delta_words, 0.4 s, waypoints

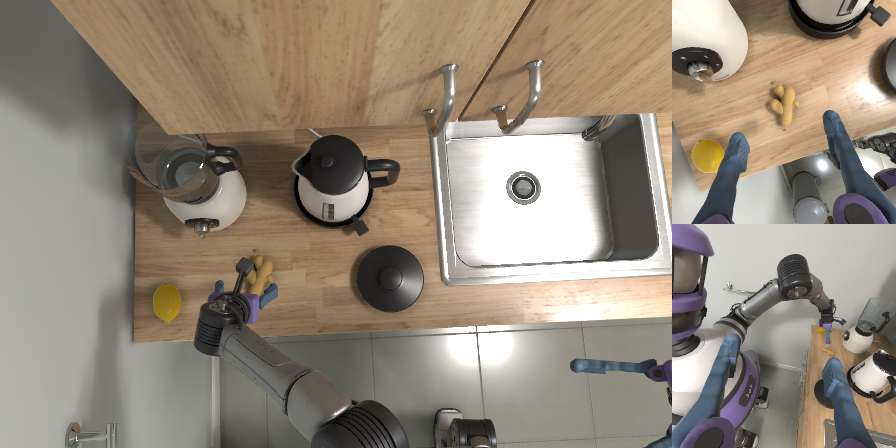R 320 703 -111, -88 41 -23, -15 22 96, 100. L -169 1102 59, 6 94 34, 100 -4 -6, 91. Camera 1247, 1 99 17, 100 -1 0

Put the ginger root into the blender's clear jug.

R right 0 L right 1 down 44 away 9 tipaway 1 cw 12 tipleft 4
